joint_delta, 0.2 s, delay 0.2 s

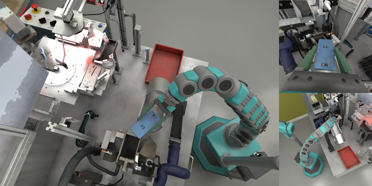R joints -12 8 -11 8 76 30 129, 357 555 378, -18 83 -52, 98 21 0, 61. Torso joints 195. Camera 255 642 1215, 27 -15 -95, -48 -87 0

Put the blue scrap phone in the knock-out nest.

R467555494442497506552490
